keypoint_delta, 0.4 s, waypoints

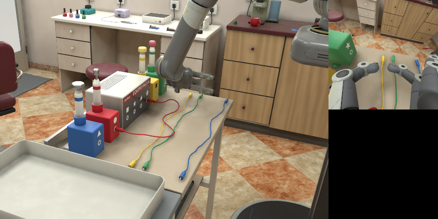R 122 566 1493, 30 53 79, 95 -12 -28, 20, tips 0 -23 158, 30 118 163, 0 21 160, -30 122 159. Camera 651, 2 42 91, 100 -5 0

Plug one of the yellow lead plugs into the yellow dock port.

R504509572527557441527555419t500500500i500506494m500500500r500503497
